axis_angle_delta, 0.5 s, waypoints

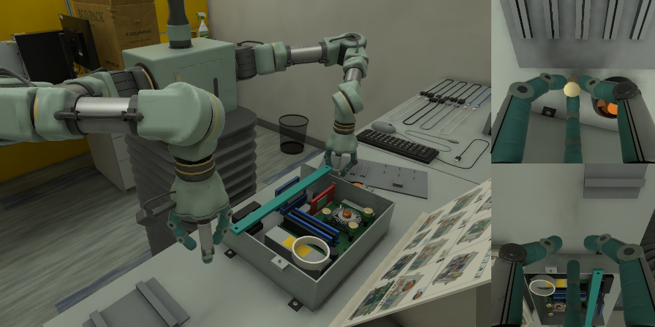R 491 -302 187, 0 0 -100, -87 49 0, 32, tips 0 -24 147, 21 12 147, -21 12 147. L 411 279 31, 0 0 -100, 63 77 0, 18, tips 0 16 146, 15 -9 146, -15 -9 146. Base. Camera 833 -525 587, -62 59 -51, 70 72 -2

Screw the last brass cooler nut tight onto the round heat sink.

right position: 0.0 0.0 0.0; rotation: 0.98 -0.20 0.01 0.1; gripper: 3.2; thumb: 0.0 0.0 0.0; index: 0.0 0.0 0.0; middle: 0.0 0.0 0.0
left position: 0.0 -0.2 7.4; rotation: 0.11 0.24 0.96 0.8; gripper: 0.3; thumb: 0.0 -1.5 -0.8; index: -1.9 1.1 -1.2; middle: 1.9 1.1 -1.2
base: 0.0 0.0 0.0
